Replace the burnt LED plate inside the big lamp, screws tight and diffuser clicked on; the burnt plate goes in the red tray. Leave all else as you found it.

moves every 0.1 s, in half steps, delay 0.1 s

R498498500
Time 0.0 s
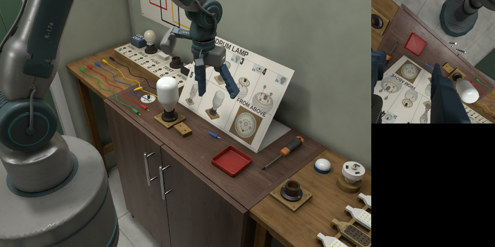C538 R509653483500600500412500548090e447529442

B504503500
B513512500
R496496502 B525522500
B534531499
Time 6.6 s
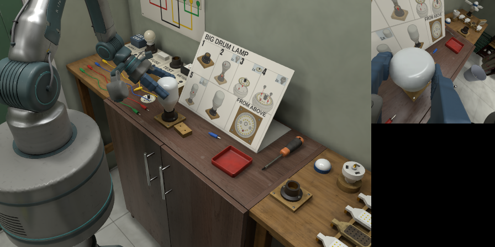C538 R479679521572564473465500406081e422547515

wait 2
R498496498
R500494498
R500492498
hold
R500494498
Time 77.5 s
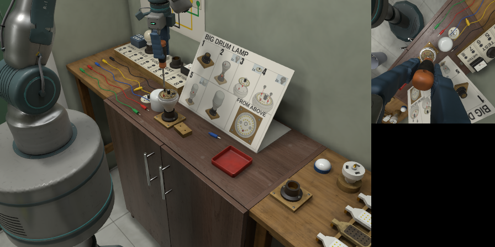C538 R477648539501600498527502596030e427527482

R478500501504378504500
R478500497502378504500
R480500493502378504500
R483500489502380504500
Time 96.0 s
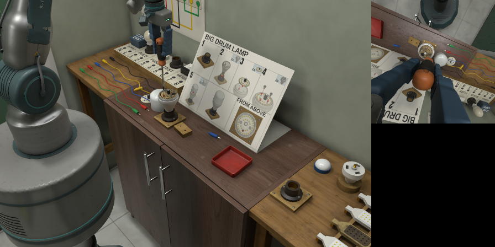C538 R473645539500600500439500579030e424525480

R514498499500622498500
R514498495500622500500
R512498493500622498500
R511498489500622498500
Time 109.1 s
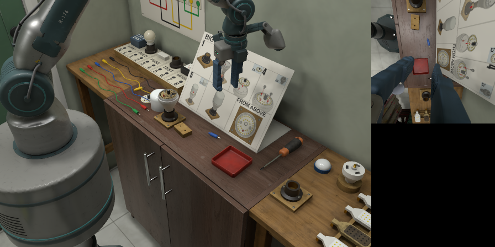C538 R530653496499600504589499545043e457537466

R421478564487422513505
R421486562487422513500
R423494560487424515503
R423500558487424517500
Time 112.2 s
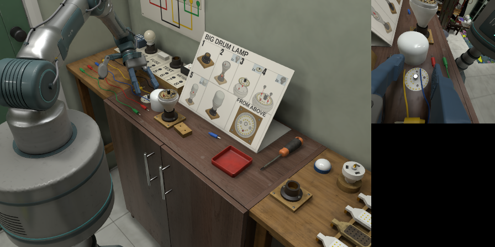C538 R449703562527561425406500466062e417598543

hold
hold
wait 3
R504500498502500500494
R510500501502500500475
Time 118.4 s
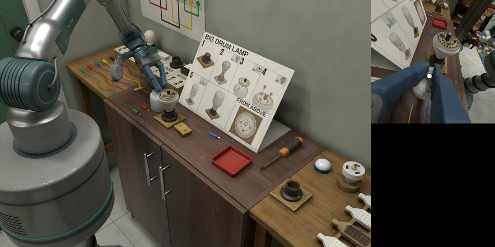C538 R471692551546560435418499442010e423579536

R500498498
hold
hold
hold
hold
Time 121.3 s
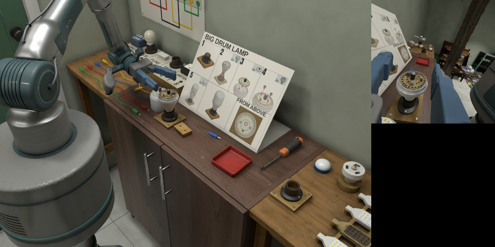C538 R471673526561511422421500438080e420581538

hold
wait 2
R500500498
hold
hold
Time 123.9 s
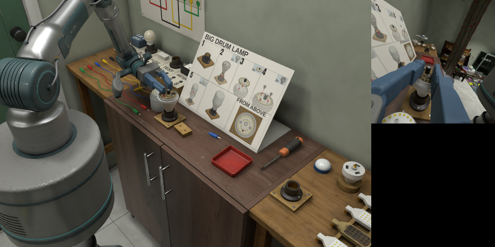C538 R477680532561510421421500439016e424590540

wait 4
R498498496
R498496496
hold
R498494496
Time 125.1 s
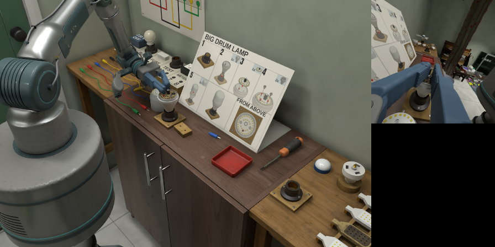C538 R477679532561510421421500439007e424589539

R498484498
R490474497500496500500
R480466499500492500500
R472468507502484500500
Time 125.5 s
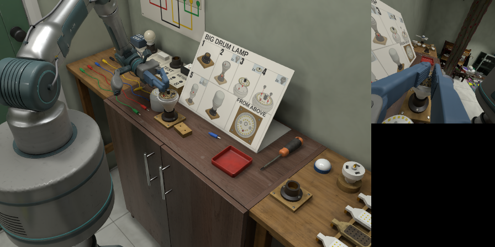C538 R476676531562510422422499438007e423586539

R469478518502478500500
R476502535500476500500
R490524548498474500500
R507540552500478500500
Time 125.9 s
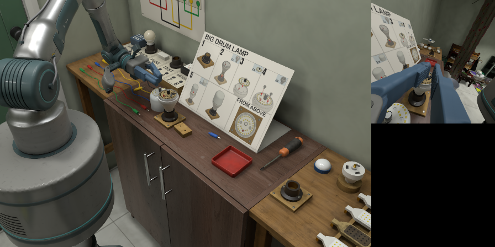C538 R470672535572511432431500427007e415581539

R518542547500484500500
R518534533500490500500
R515522519500492500500
R508508506502496500500
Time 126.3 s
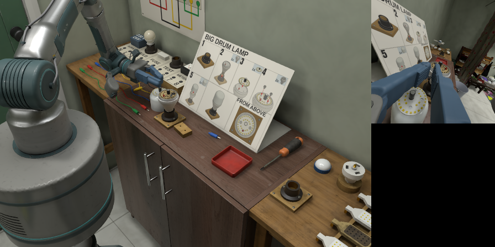C538 R472681546580510441441499420007e413590542

hold
hold
hold
hold
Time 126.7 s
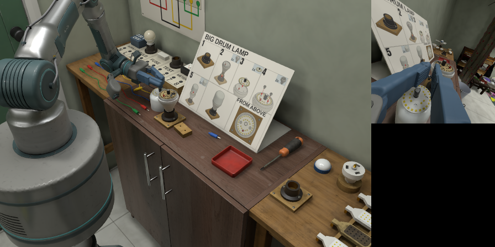C538 R473682547581510442442500418007e413591542

hold
R502502500
R506506504500502500500
R508514506
R510522509500504500500
R506526504
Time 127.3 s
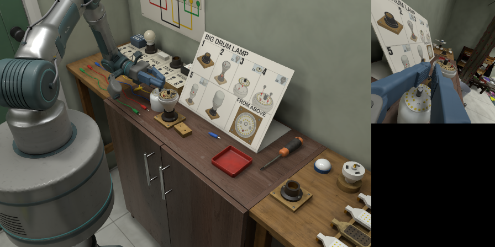C538 R474684548580510442441500419007e414593543

R504526502
R502520498
R500512498
R500504498
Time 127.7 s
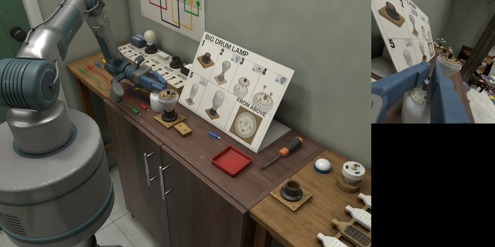C538 R475689549580510440440500420007e415599544

hold
hold
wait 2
R502500498
R502504498
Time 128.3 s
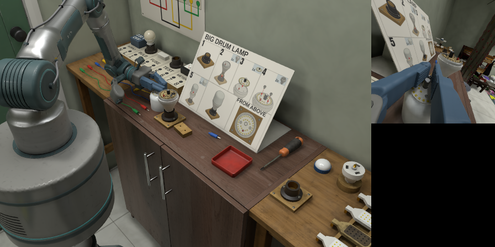C538 R475690549580510441440500420007e415600544

R500506498
R500506498
R500506498
R500498498
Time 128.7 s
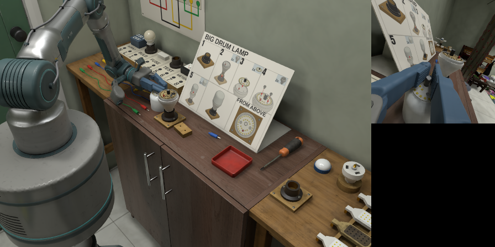C538 R475692549580510440440500420007e415601544

hold
hold
hold
R500496496
hold
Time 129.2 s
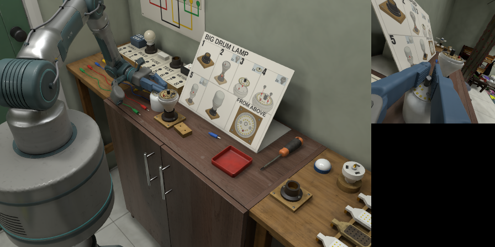C538 R475692549580510441440500420007e415601544

hold
hold
R500496498500500500507
hold
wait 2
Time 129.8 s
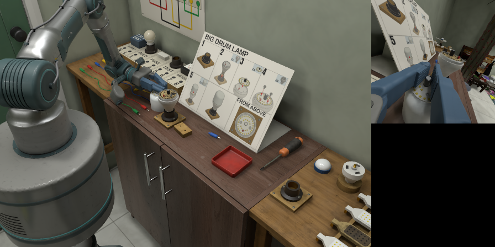C538 R475691549580510441440500420014e415601544

hold
R500496496
R500494494
R500488494
R500484496
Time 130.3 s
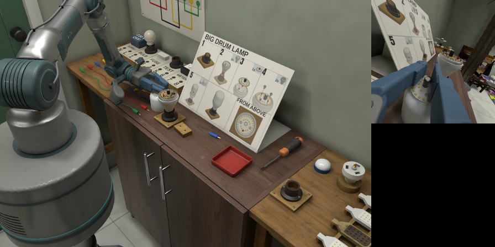C538 R475690549580510441440500420014e415600544

R500468494502502500500
R501450490500504500505
R501426478500506500500
R502412466500508500527
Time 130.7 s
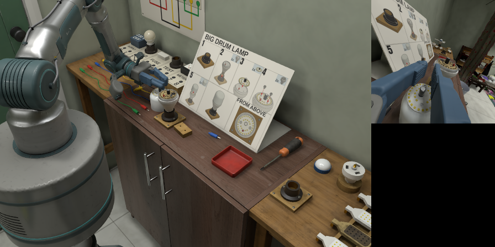C538 R475683548579510439439500421018e415595543

R503408448500512500500
R503416432500518500535
R504446420500522500500
R502480414500524498525
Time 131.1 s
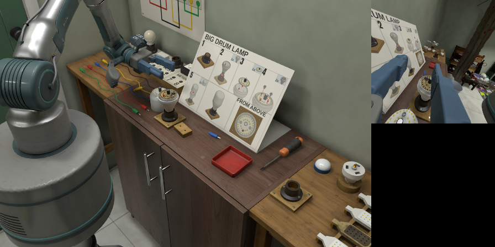C538 R476666536573511432432500427067e417577537

R502514420498522498500
R501532432500518500500
R500536452500512500500
R500528470500508500500
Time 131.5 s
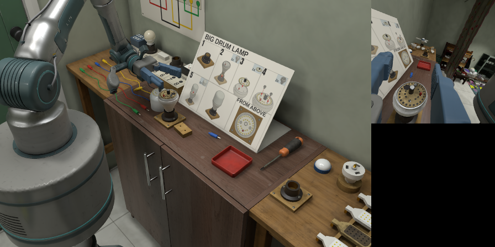C538 R476669521563511423423500437080e423575535

R499516486
hold
hold
hold
hold
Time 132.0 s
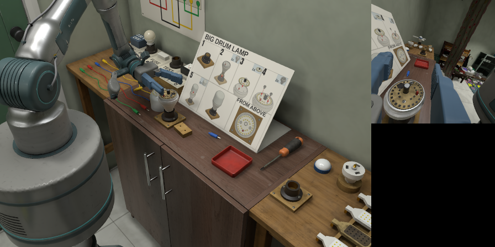C538 R476672519561511422421500439080e425578535

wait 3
R504500502500500500488
R510500507500500500460
R517502511500500500460
R523506515500500500460
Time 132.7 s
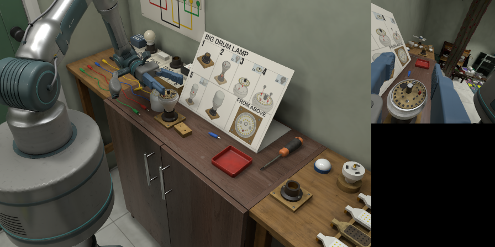C538 R478673520561510422421500439068e425579535

R525510517500500500463
R521516515
R512522509
R504524502
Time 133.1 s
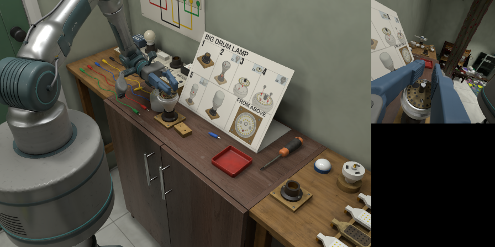C538 R482676524561510421421499439020e428583536

R500520498
R500512498
R502506498
R502502500
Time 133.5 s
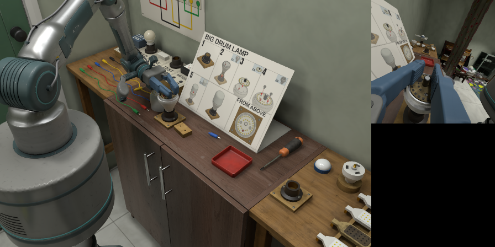C538 R483680524561510421421500439019e429588537

R502500500
hold
R500500498502500500488
R500500498
hold
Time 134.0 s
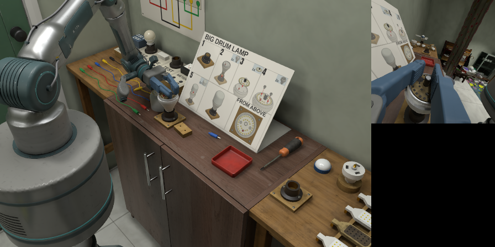C538 R483680524561510421421500439017e429588537

hold
hold
R500498498500500500497
R500498498500500500506
hold
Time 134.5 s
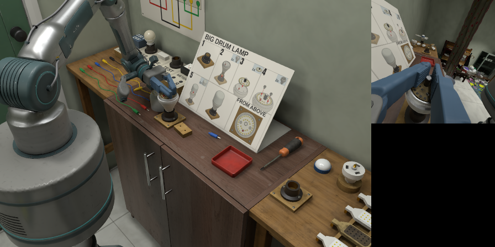C538 R483680524561511422421500439007e429588537

hold
hold
hold
R498496498
hold
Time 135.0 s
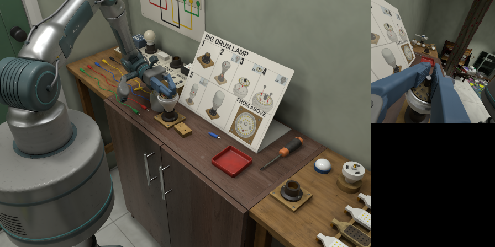C538 R483680524561511421421500439007e429588537

R500494498
hold
hold
R498496498
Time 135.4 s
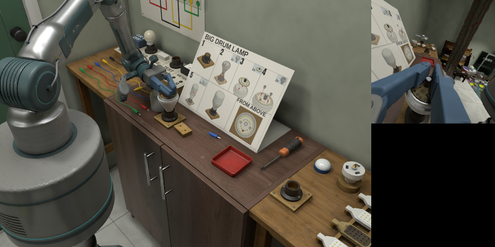C538 R483679524561511421421500439007e429587537

R498494498
R500490498
R500488498
R498482498
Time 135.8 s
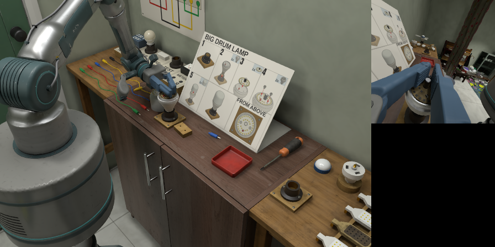C538 R483678524561511422421500439007e429586537

R488468497500498500500
R478454501500494500500
R461446510500490500500
R449446521500488500500
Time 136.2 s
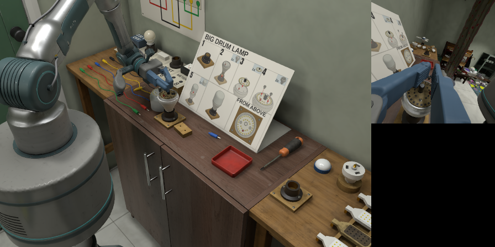C538 R480671525564511424423500436007e426581536

R446466539500484500500
R451494556498480500500
R468528568498480498500
R484552573500482498500
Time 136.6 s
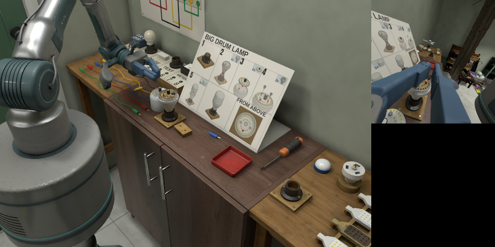C538 R469667534573511432432500427007e415575536

R501564564500486500500
R509560551500488502500
R510544533502492502500
R507528520502494500500
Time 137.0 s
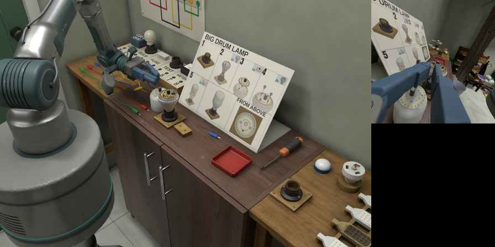C538 R469679547578510439438499421007e411589542

R506512508
hold
hold
hold
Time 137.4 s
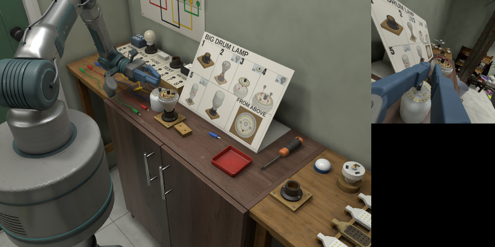C538 R469682550580510440440500420007e411593543

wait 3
R498502502
R496506508
R493512516
R491520522
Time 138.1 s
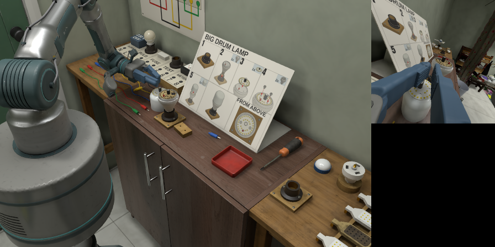C538 R469683551579510440440500420007e410594544

R493526518
R495528510
R500520502
R500512498
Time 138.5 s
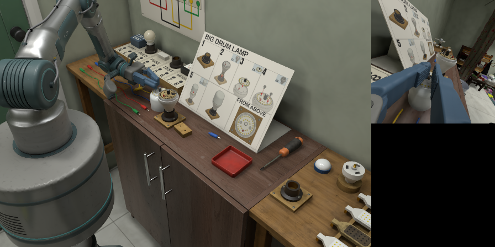C538 R467689555579510440440500420007e409602545

R500504496
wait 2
R500498498
hold
R502500498
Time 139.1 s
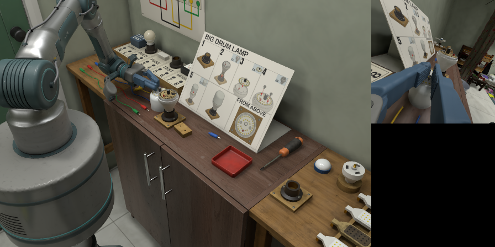C538 R467690555580510440440500420007e409602545

R502500498
R500502498
R500506498
R500508498
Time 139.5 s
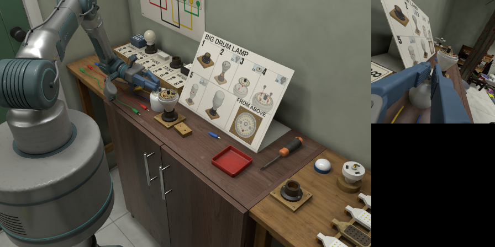C538 R467691555579510440440500420007e409603545

R502506496
R500498498
hold
hold
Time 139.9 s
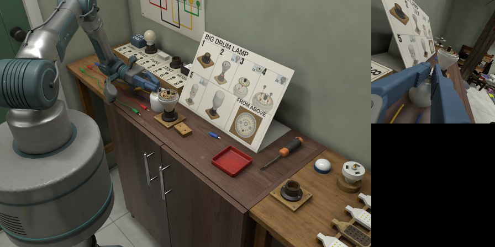C538 R467692555580510440440500420007e409604546

R502496496
hold
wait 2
R500496498500500500510
R500496498500500500507
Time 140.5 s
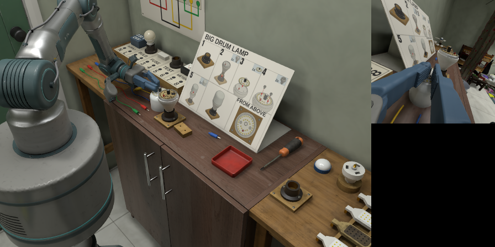C538 R467691555580510440440500420007e409604546

hold
hold
hold
R500496496
R498492494
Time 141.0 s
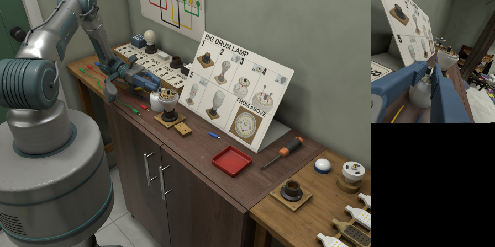C538 R467691555580510440440500420014e409603546

R498486494
R500480494502500502500
R503464488504502504500
R507448478508506506510
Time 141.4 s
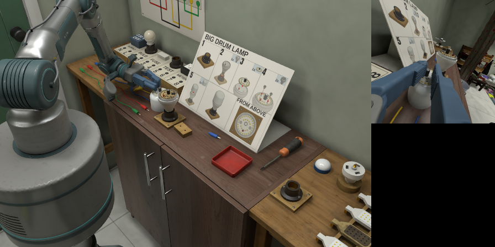C538 R467689554580511440440500420014e409601545

R512434459515512513500
R517428441523518521532
R522434421529524528500
R525452409534530534515
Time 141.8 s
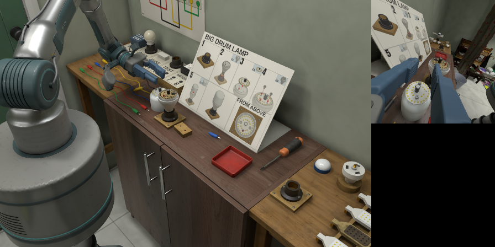C538 R470675545572527436433502426046e415573536

R525476409536530534500
R522494417533528530503
R515508439523520521500
R508510462515514515500
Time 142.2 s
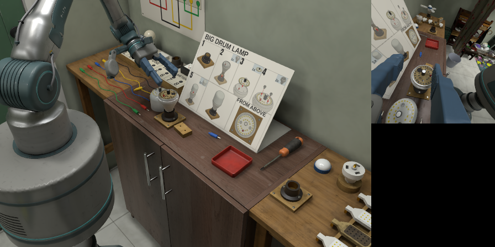C538 R475671529552554434421501439063e423557523

R501506482
R500500494
hold
hold
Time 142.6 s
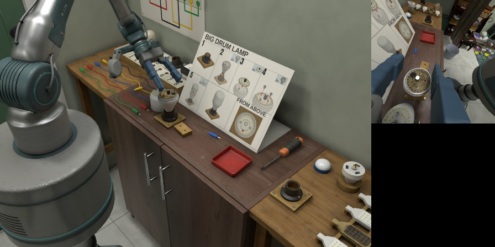C538 R476673524544562435417500444063e427554519

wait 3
R504500502500500500489
R510504505500500500466
R518510509
R521516511500500500465
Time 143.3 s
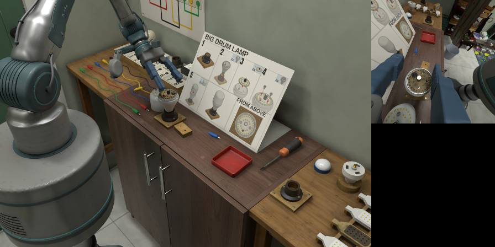C538 R477674525544561435417500444058e428555520

R515522511
R508524504
R502520500
R500514498
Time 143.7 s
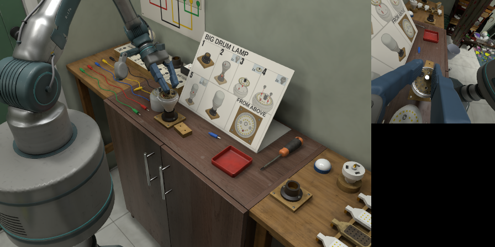C538 R480678527544561434417500444023e430559522

R502506500
hold
hold
R500498498502500500485
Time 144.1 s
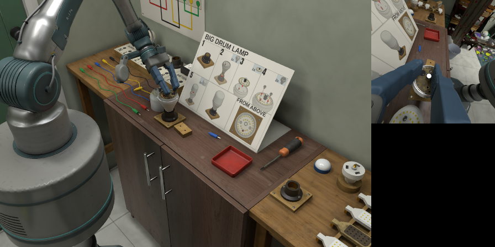C538 R481680527544561434417500444023e431561523

hold
R500498498500500500500
hold
R498498498500500500497
